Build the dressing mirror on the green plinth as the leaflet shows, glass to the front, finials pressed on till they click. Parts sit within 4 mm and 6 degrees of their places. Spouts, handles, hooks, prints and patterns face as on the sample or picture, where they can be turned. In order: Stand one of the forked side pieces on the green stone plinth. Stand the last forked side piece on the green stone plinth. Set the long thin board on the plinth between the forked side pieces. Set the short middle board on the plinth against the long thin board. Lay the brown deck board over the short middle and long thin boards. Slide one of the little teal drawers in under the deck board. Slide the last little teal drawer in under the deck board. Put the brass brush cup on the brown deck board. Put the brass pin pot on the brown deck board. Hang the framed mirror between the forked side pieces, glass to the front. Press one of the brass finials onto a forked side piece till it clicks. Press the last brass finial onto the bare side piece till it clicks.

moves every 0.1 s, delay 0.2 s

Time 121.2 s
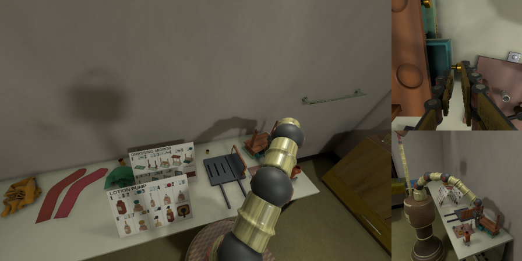C543 R634729429496599511543512411013e586604348 E467543

R501522495
R496515503501500500500
R494505508
R494498511
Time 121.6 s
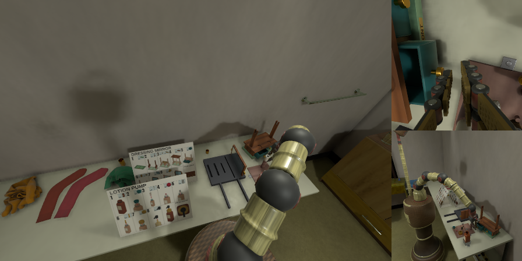C543 R637737424490597522542524413013e590606344 E467543

R494497511
R493498511
R493499511
R494498511
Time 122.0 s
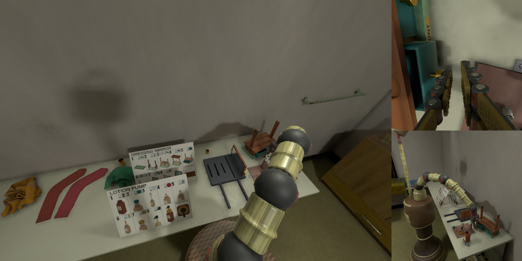C543 R635739428490597523542525413013e590608346 E467543

R495497510
R495498507
R496498504
R498497502
